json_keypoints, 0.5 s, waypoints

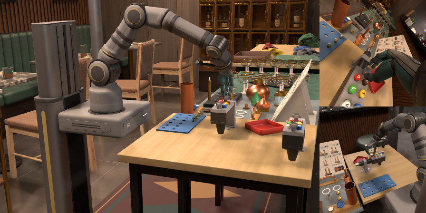R 518 117 146, 0 -1 -100, 18 98 -1, 25, tips 13 21 104, 20 58 105, 6 59 106. Base. Camera 857 -1341 488, -38 89 -25, 92 38 -3
{"arm": {"points": [517.6, 117.6, 266.2, 513.5, 94.6, 146.3, 521.7, 139.1, 146.1], "thumb": [12.6, 20.5, 104.3], "index": [20.1, 58.0, 105.2], "middle": [5.9, 58.7, 105.6]}, "base": [0.0, 0.0, 0.000]}

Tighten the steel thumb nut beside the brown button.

{"arm": {"points": [518.0, 115.0, 258.7, 519.2, 97.7, 138.7, 516.8, 132.6, 138.8], "thumb": [12.6, 25.0, 104.3], "index": [20.1, 53.1, 105.2], "middle": [5.9, 52.7, 105.5]}, "base": [0.1, 0.0, 0.000]}
